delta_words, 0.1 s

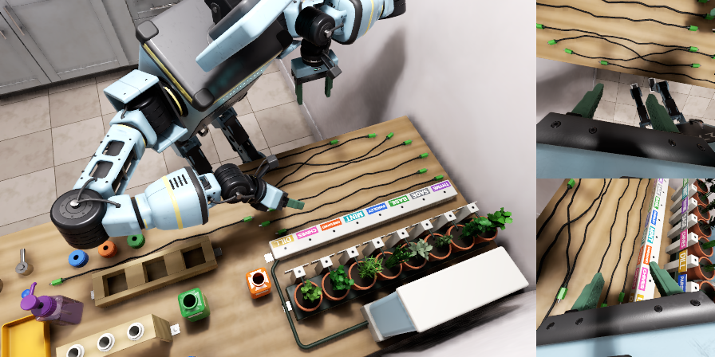R 72 842 393, 68 71 15, 63 -47 -62, 76. L 142 730 661, 11 99 -11, -95 8 -29, 71. Base. Camera 1833, 2 88 48, 100 -2 0

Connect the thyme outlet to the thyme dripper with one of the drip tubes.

R right 1 down 2 near 4 tipnear 2 cw 3 tipleft 7 close 40 L right 34 down 11 near 10 tipaway 5 cw 7 tipright 2 close 40 B500500500
